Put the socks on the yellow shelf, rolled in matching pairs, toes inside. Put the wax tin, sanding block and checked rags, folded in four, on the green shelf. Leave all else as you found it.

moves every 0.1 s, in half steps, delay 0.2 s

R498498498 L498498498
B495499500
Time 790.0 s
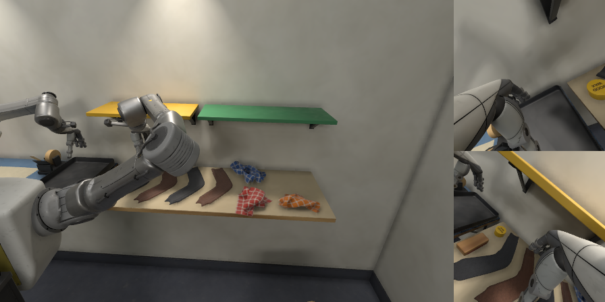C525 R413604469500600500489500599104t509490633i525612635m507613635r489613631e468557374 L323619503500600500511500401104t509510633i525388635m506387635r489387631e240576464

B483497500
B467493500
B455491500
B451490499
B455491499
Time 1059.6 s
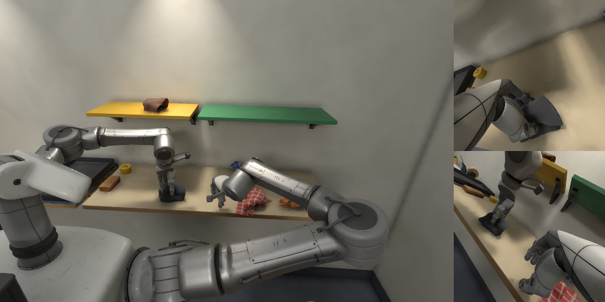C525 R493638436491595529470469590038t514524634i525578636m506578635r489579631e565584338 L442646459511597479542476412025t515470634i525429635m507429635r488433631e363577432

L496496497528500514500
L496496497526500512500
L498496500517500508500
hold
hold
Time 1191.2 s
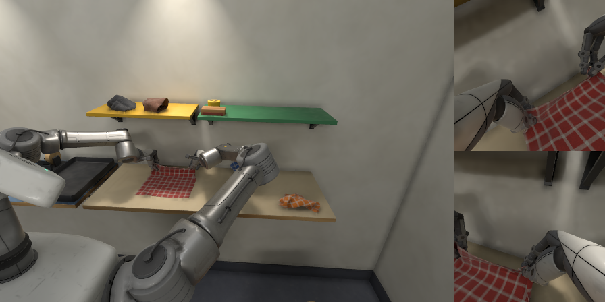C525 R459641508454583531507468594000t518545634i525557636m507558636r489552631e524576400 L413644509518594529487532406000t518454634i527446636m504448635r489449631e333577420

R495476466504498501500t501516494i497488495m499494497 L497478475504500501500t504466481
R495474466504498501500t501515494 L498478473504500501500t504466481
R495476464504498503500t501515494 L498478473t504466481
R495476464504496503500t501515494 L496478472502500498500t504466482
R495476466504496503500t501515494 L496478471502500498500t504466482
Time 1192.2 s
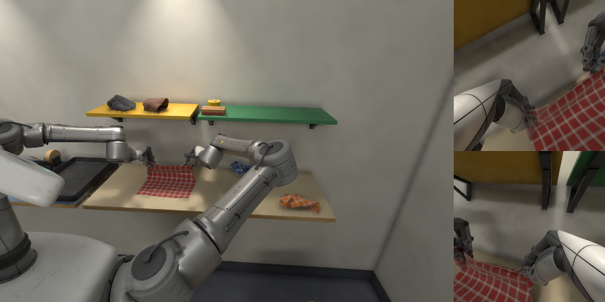C525 R457629492449579534504462592000t518545634i525557636m506558635r489552631e536573388 L412634495519592535487537408000t518454634i527446636m504448635r489449631e325569416

R493512466498500498500t501515494 L496508472t504466481
R493516466t501515494 L498512473t504466481
R493518464t501515494 L496516472t504466482
R495522464500500498500t501515494 L496518472t504466481
R495520466501502496500t501515494 L497518475t504466481
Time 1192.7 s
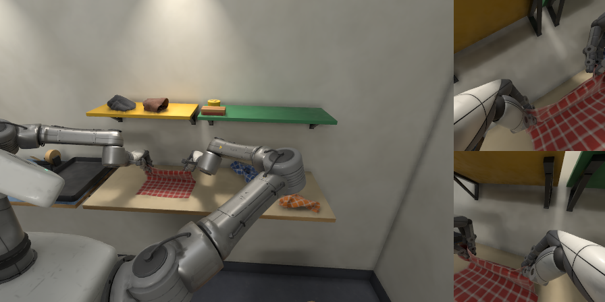C525 R456633483449579534503463593000t518545634i525557636m506558635r489552631e541578384 L411637488519592535487537408000t518454634i527446636m504448635r489449631e322569415

R494520468t501515494 L497516477t504466481
R494520468498500498500t501515494e505510497 L497516477t504466481
R496520469499500496500t501515495i498489496e505508497 L497516477t504466481
R495518466499502496500t501515495e505512497 L497518477t504466481
R495522466499502494500t501515494e504514499 L497518477t504466481
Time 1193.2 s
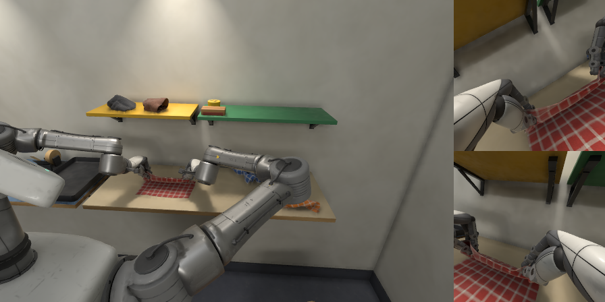C525 R456639475452581534503462593000t518545634i525557636m506558635r489552631e544582382 L410642482519592535487537408000t518454634i527446636m504448635r489449631e321572415

R496524469499502494500t501515494e504514499 L496518479t504466482
R496520471499502494500t501515494i496488495e504512499 L496516481t504466482
R496518472t501515494e502512500 L496516481t504466481
R496512479501502496500t501515494e502506500 L497512485t504466481
R497508485t501515494 L498508489t504466481
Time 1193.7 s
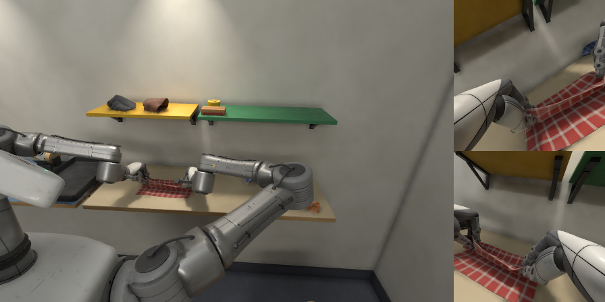C525 R455645467456583535503463593000t518546634i525557636m506558635r489552631e546586381 L410647477519592535487537408000t518454634i527446636m504448635r489449631e320574415

R498504491t501515494 L499504494t504466481
Rt501515494 Lt504466482
Rt501515494 Lt504466482
Rt501515494 Lt504466481
Rt501515494 Lt504466481
Rt501515494 Lt504466481
R500498500500498502500t501515494 L498500500498500502500t504466481
R503496507501498506500t501515494 L499504504489500504500t504466482
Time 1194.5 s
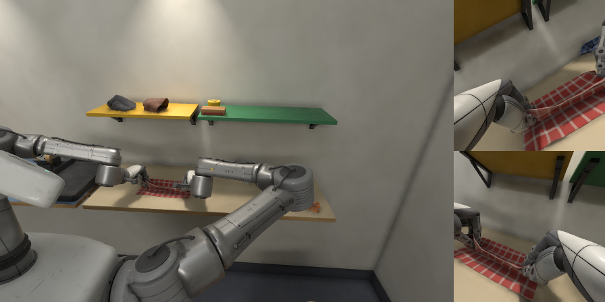C525 R455646466457583535503462593000t518546634i525557636m506557635r489552631e546586380 L410648476519592534487537408000t518454634i527446636m504448635r489449631e320575415

R504494511500498508500t501515494 L500508508484500507500t504466482
R505494513500496508500t501515494 L500508508482498508500t504466481
R502496509t501515494 L501504506487498505500t504466482e520490504
R502496502t501515494 Lt504466482
Rt501515494 Lt504466482
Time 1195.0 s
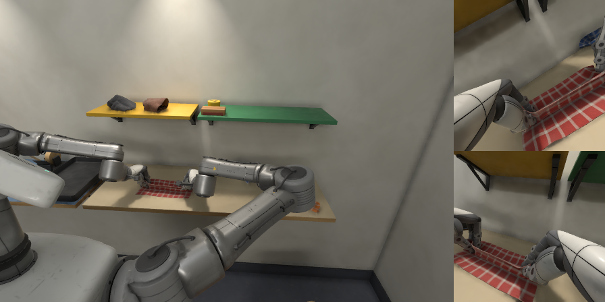C525 R456645468452581534503463593000t518546634i525557636m506557635r489552631e547587380 L410650477514596524486526404000t518454634i527446636m504448635r489449631e323572416

Rt501515494 Lt504466482
R498498500500500502500t501515494 Lt504466482
Rt500510496i499492497m500499499r499504501 L497502495498500502500t503473486i494517492m502506496r500495501
R498498498498500500500t498491500i501509500m501513501r499515502 L497502493496500501500t499498497i499496500m503489501r500486502
R499496496496500499500t495473501i501528501m501527501r500532501 L497502493495500503500t495525501i500475501m502469501r500469502
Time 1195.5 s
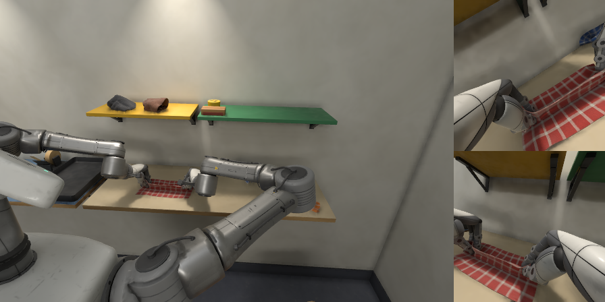C525 R456645468451580534503463593000t518546634i525558636m506558635r489552632e547587380 L410650478514597522487524404000t518454634i527446636m504448635r489448631e324572416

R499494496494500499500t495468501i501528500m500523500r500533499 L497502493493500503500t495529501i500467500m501465500r500468500
R499494496494500499500t496474500i499521499m500515499 L498498491493500503500t494536500i498472498m500472499
R499496496494500499500t498488499i499509498m500509499 L496500491494500501500t496527499i498485498m500488499r500489498
R498496498 L497502493494500501500t497521499m500497500
R498496498496500499500 L497504493493500503500t498515499i499499500
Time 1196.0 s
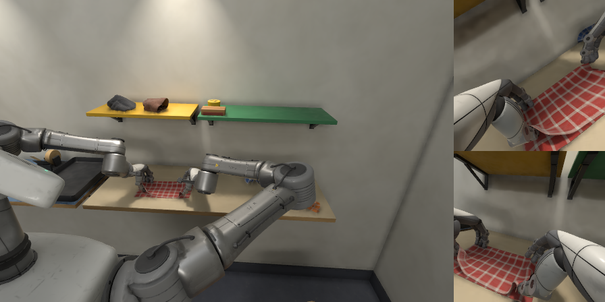C525 R456645468452582530503467594055t513514634i525587636m506584635r488589632e546584380 L410650476512598516486518403055t513482633i525412635m506411635r489412632e324570416

R499496496494502499500 L498504491493500503500t498511500
R499496496494502499500 L496502491493500503500
R497496495494500499500 L495502493495500503500t499504500
L497502493496500501500t500500501
R498496498496500499500 L497500493494500501500t500498500
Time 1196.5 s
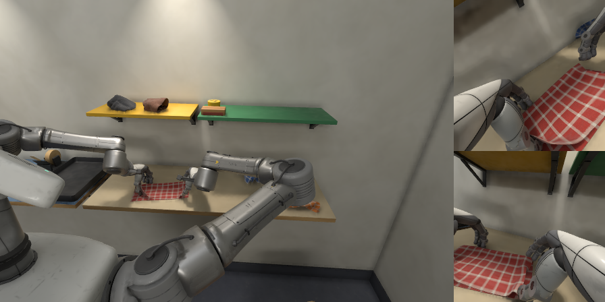C525 R456644467452584527504471596060t512513634i525589635m507588635r488589631e545582380 L409650474510599510486512402069t511496633i524411635m507411635r489411631e325570416

R501494496494500499500 L498500491493500503500t501496501
R499494496494500499500 L498500491493500503500t500488501i500508500m500504500r500503500
R499496496494500499500 L497498493496500501500t502473498i499516499m500509499r500507500
L497496493496500501500t502466495i499520497m500511498r500508500
R499496496496500499500 L497496493493500503500t501476495i499515497m500511498r500509500
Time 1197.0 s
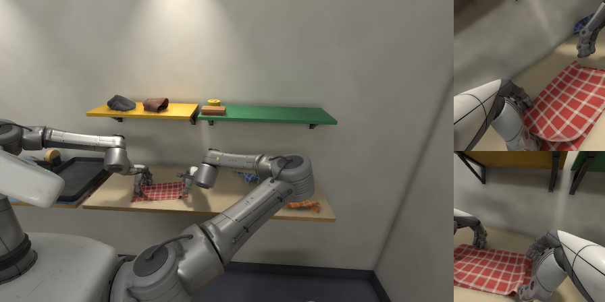C525 R456644466453585522503476597060t512513634i525589635m507588635r488589631e544578380 L409651473508600504486505401051t513484634i524418635m507415635r489414631e325570416

R499496496494500501500 L497498493493500503500t499492498i500509499m500510499r500509500
R499496496494500501500 L497498493493500503500t498504502i501503501m500507501r500510500
R499496496494500499500 L497498493493500503500t497508503i501500502r500510500
L500498492494500501500t498507502m500503501r500509500
R496496497496500499500 L499498494496500501500t499504501i500500501m500503500r500507500
